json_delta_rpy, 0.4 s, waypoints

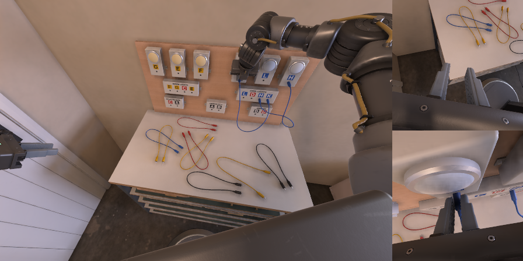R 729 -377 354, 53 -21 -82, -37 -93 0, 11. L 486 391 338, 45 -50 -74, -75 -67 0, 25. Base. Head -13 50. Camera 122 -15 747, 63 -14 -77, -22 -98 0

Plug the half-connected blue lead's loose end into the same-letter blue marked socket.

{"right": {"position": {"x": 15.4, "y": -5.4, "z": -0.6}, "rotation": {"roll": -0.1, "pitch": -0.8, "yaw": -0.1}, "grip": 0.00}, "left": {"position": {"x": 2.5, "y": -1.1, "z": -0.7}, "rotation": {"roll": 0.1, "pitch": 0.1, "yaw": 0.0}}, "base": {"forward": 0.2, "left": 0.0, "turn_left": 0.0}}
